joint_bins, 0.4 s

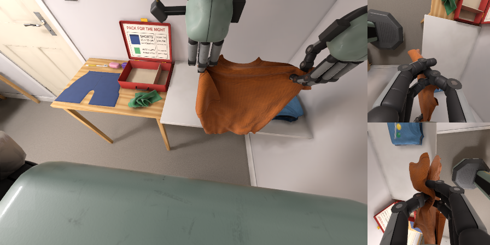R joints 159 52 -121 124 -84 34 -28, 440 -273 426, 25 1 -97, -97 -5 -25, 3, tips 0 -6 142, 23 3 143, 0 15 147, -23 6 144. L joints 152 12 -104 110 -71 42 11, 425 -2 453, 26 1 -97, 96 4 26, 0, tips 0 -2 140, 23 6 141, 0 -15 149, -23 6 142. Torso joints 743. Base. Camera 122 6 654, 50 6 -86, 12 -99 0

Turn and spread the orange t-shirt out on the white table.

128 128 128 128 128 128 128 0 128 128 128 128 128 128 128 128 128 128 128 128 128 128 128 127 128 128 128 0 128 128 128 128 128 128 128 128 128 128 128 128 128 128 128 128
